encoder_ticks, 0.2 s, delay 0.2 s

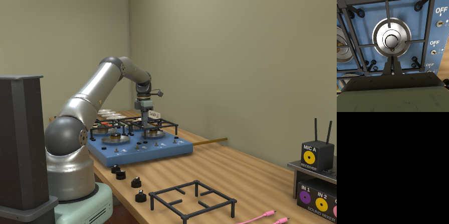R joints -9 57 -3 48 2 74 47, 732 102 978, 1 0 -100, -64 -77 0, 5. Torso joints 535. Base. Camera -657 -598 1307, 91 38 -17, 38 -93 -1
1941,2700,2019,2593,2073,2895,2583,5,535,0,0,2048

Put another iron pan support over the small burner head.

1939,2706,2016,2603,2070,2878,2584,0,535,0,0,2048
